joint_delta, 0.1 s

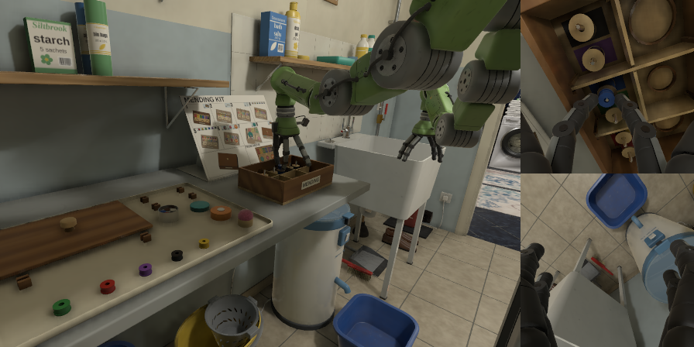R joints 62 14 12 89 114 155 6, 291 -584 62, 0 0 -100, 68 73 0, 126, tips 18 -74 147, 18 74 147, -18 74 147, -18 -74 147. L joints -26 35 21 43 142 123 144, 576 -72 73, -4 -7 -100, -94 35 1, 126, tips 18 103 128, 18 -105 127, -18 -18 154, -18 17 156. Torso joints 808. Base. Camera 7 698 331, 63 -71 -31, -74 -67 5

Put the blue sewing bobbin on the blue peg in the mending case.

R500500500500499501500500 L500497498503503496503500i500499499m500502500r500498499 B500500500
